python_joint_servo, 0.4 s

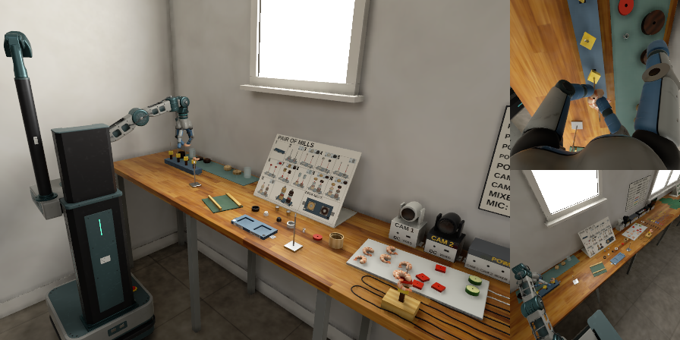R joints 65 32 54 30 -12 95 56, 79 -664 1031, -2 -2 -100, -78 -62 3, 13, tips 0 -16 157, 111 0 149, 0 17 157, -110 0 148. Torso joints 587. Base. Camera -1693 415 1558, 68 -66 -33, -69 -72 2
arm.servo_j([1.130, 0.562, 0.935, 0.525, -0.205, 1.664, 0.979])
arm.gripper.move(0.013)
arm.move_thumb(0.000, -0.016, 0.157)
arm.move_index(0.111, 0.000, 0.149)
arm.move_middle(0.000, 0.017, 0.157)
arm.move_ring(-0.110, 0.000, 0.148)
torso.move(0.587)
base.move(0.000, 0.000, 0.000)

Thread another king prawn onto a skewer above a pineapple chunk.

arm.servo_j([1.021, 0.712, 1.021, 0.473, -0.302, 1.624, 1.035])
arm.gripper.move(0.000)
arm.move_thumb(0.000, -0.013, 0.156)
arm.move_middle(0.000, 0.011, 0.154)
arm.move_ring(-0.110, 0.000, 0.149)
